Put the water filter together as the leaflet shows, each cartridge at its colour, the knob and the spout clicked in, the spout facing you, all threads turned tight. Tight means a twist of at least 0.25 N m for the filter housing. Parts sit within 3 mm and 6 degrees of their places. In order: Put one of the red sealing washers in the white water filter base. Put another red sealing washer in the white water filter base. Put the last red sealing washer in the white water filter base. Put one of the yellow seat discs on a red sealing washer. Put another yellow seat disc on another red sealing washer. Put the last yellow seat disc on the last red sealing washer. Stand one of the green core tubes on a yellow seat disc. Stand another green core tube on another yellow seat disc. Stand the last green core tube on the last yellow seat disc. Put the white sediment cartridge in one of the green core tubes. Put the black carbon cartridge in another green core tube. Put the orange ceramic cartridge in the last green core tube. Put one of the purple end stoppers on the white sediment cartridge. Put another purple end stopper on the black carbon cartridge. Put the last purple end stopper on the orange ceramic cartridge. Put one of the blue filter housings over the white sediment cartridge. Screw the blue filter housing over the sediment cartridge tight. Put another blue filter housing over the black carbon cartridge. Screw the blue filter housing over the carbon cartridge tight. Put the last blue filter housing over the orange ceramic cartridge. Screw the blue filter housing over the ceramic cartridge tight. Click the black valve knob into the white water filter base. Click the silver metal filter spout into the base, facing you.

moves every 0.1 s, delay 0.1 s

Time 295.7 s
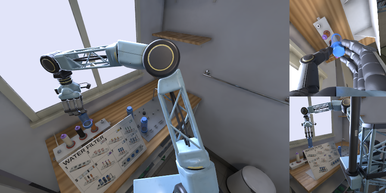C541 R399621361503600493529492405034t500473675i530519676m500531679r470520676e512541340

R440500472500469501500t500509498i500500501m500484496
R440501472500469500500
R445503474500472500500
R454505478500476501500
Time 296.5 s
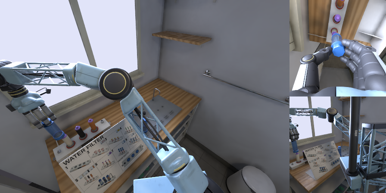C540 R362623344507600495582492443034t500473676i530520677m500530679r470520676e472564337

R500499500
hold
hold
hold
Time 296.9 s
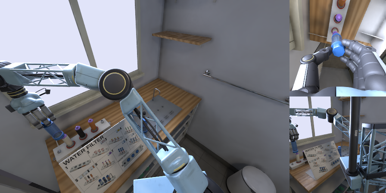C541 R362623344506600495582492444034t500473676i530520677m500530679r470520676e471564337

hold
R501499500
hold
hold
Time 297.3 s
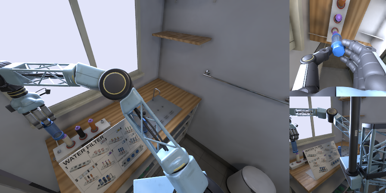C541 R362623344506600495582492443034t500473676i530520677m500530679r470520676e472564337

hold
R502502504
R503506508
R504515511501500501500
R503523510
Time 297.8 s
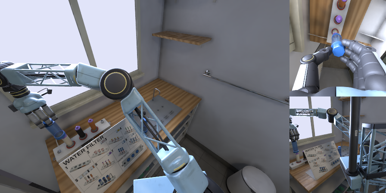C541 R362625346506600496582492443034t500473676i530520677m500530679r470520676e472565338

R502533506
R500541502
R500546500
R501543500
